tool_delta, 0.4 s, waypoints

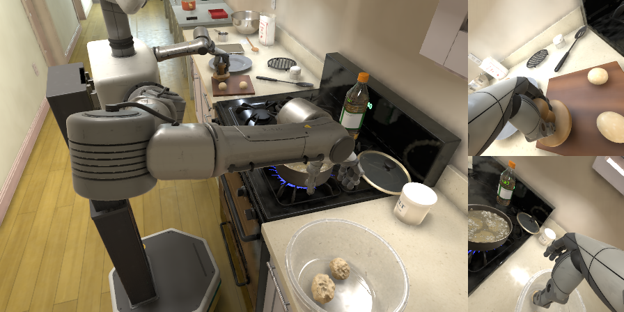R 222 511 523, 0 100 0, 94 0 35, 77, tips 11 4 134, 25 98 136, 6 98 135, -11 98 131. L -66 697 1584, 0 100 0, -79 0 -61, 24, tips 15 -28 134, 24 -67 135, 6 -69 135, -11 -63 131. Base. Camera 1701, 0 63 77, 100 0 0

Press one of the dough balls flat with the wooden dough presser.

R498498500500500500499t500500501i500500500m500500500r500500500 L501503528500500499486t501488497i499506498m500505498 B500500500
